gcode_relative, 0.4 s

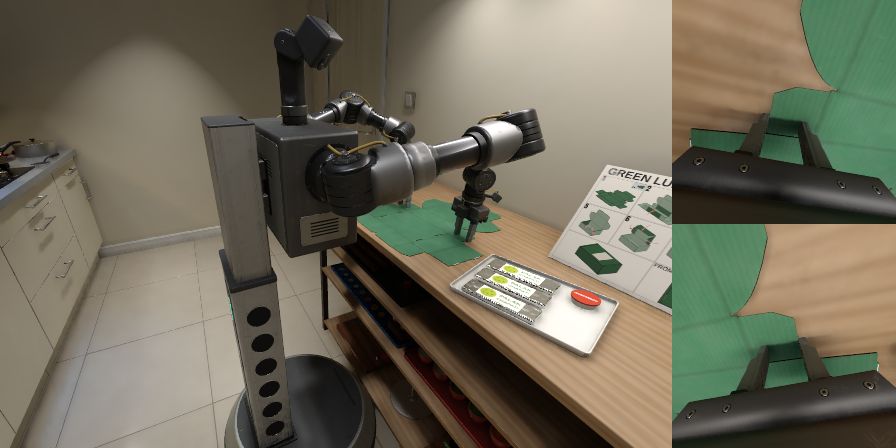R 579 -102 15, 1 11 -99, -2 -99 -11, 42. L 583 228 15, 0 -11 -99, -2 -99 11, 42. Base. Camera -210 -781 499, 39 82 -42, 90 -43 -1

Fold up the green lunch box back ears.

T1 G91 G1 X0.3 Y1.4 Z14.2 A1.8 B-0.1 C-0.1 S40.1
T2 G91 G1 X0.2 Y-1.3 Z14.2 A-1.9 B0.2 C0.2 S39.7
